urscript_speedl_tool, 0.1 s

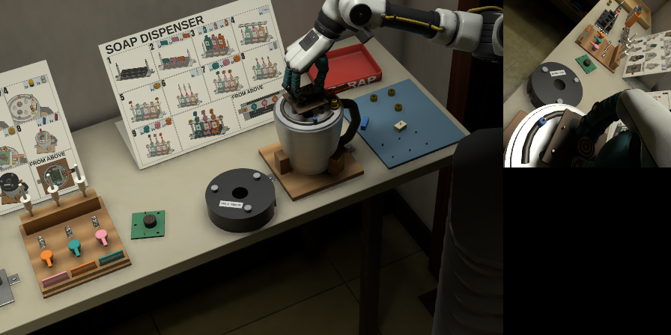R 35 1137 1382, 0 100 1, -91 1 -41, 20, tips 16 30 124, 24 64 125, 7 64 125, -9 40 58, -21 40 53. Base. Camera 2150, -5 70 71, 100 7 0

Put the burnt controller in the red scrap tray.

speedl(in_tool([0.000, 0.000, -0.046, 0.00, 0.00, 0.00]), a=5)
rq_move(242)
set_thumb([0.000, -0.021, 0.010])
set_index([0.000, 0.010, 0.010])
set_middle([0.000, 0.010, 0.010])
set_ring([0.000, 0.000, 0.000])
set_little([-0.003, 0.009, -0.010])
set_base([0.000, 0.000, 0.00])
